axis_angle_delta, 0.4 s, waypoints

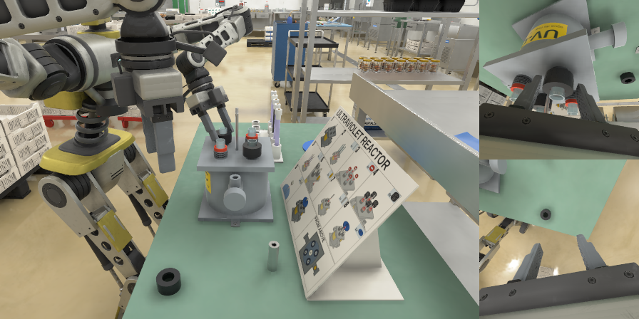R 420 -379 331, 0 0 -100, 71 -71 0, 58. L 362 31 197, 47 -16 -87, 33 94 0, 57. Base. Camera 641 -725 523, -26 85 -45, 96 29 1

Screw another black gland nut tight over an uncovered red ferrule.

right position: 0.0 0.0 0.0; rotation: 1.00 -0.07 -0.03 0.1
left position: 0.0 -0.3 0.0; rotation: -0.01 0.00 1.00 37.3
